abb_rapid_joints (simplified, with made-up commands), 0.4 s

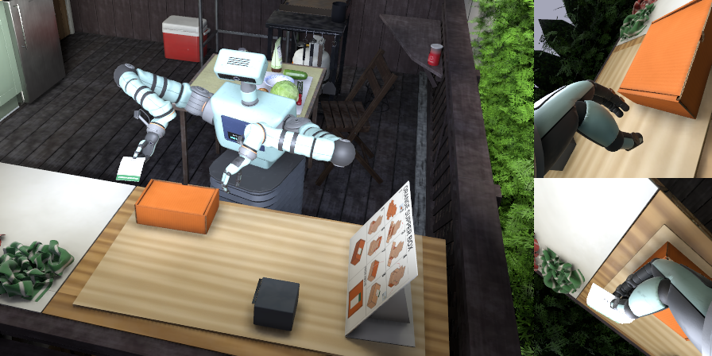R joints 125 74 -92 124 -140 77 60, 585 -159 197, 99 11 1, 1 -1 -100, 0, tips 12 34 104, 17 42 105, 3 42 105. L joints 101 81 -61 133 101 -91 94, 476 159 131, 9 -1 -100, -97 23 -9, 37, tips 13 -15 104, 18 -64 105, 4 -64 105. Torso joints 164. Base. Camera 1849 991 1263, -74 -38 -56, -48 88 4
T_ROB_R: MoveAbsJ [125.1,74.5,-91.9,124.0,-140.5,77.0,60.0], v10, fine, tool0;
T_ROB_R: g_MoveTo 0.0;
T_ROB_R: Set_thumb [12.5,33.5,103.7];
T_ROB_R: Set_index [17.5,41.6,104.7];
T_ROB_R: Set_middle [3.0,42.3,104.7];
T_ROB_L: MoveAbsJ [101.4,80.6,-61.2,132.6,101.5,-91.1,94.3], v10, fine, tool0;
T_ROB_L: g_MoveTo 36.6;
T_ROB_L: Set_thumb [12.5,-14.8,104.3];
T_ROB_L: Set_index [17.9,-63.7,105.1];
T_ROB_L: Set_middle [3.7,-64.2,105.4];
Set_torso [163.6];
Set_base [0.0,0.0,0.0];

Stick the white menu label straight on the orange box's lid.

T_ROB_R: MoveAbsJ [125.1,74.3,-91.9,124.2,-140.7,77.2,60.3], v10, fine, tool0;
T_ROB_R: Set_thumb [13.7,45.7,99.0];
T_ROB_R: Set_index [16.8,34.2,101.4];
T_ROB_R: Set_middle [3.5,38.1,102.6];
T_ROB_L: MoveAbsJ [101.4,80.4,-61.1,132.3,101.5,-91.0,93.9], v10, fine, tool0;
T_ROB_L: g_MoveTo 36.4;
T_ROB_L: Set_thumb [12.6,-14.6,104.3];
T_ROB_L: Set_index [17.9,-63.2,105.3];
T_ROB_L: Set_middle [3.2,-64.1,105.2];
Set_base [0.0,-0.1,0.0];
